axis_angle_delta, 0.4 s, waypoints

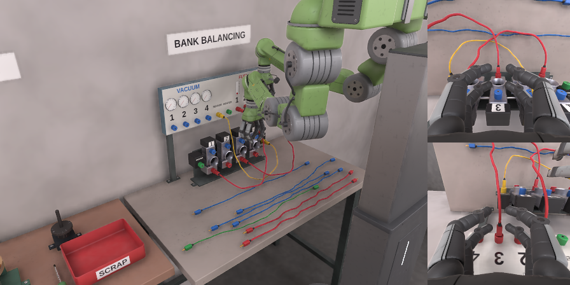R 627 -173 1076, -2 0 -100, -6 100 0, 23, tips 18 -19 146, 18 20 146, -18 20 146, -18 -20 146. L 522 -10 974, -3 1 -100, 2 100 1, 23, tips 19 19 146, 18 -20 146, -18 -20 146, -18 20 146. Base. Camera -440 889 1590, 73 -52 -43, -59 -81 -3

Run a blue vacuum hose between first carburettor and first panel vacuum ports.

right position: -0.8 0.0 0.4; rotation: 0.08 -1.00 0.01 0.1; gripper: 2.3; thumb: 0.0 -0.1 0.0; index: 0.0 0.0 0.0; middle: 0.0 0.0 0.0; ring: 0.0 0.0 0.0
left position: -0.7 0.0 0.3; rotation: -0.09 -0.97 0.24 0.5; gripper: 2.3; thumb: 0.0 0.1 0.0; index: 0.0 0.0 0.0; middle: 0.0 0.0 0.0; ring: 0.0 0.0 0.0
base: -6.7 -0.1 0.0
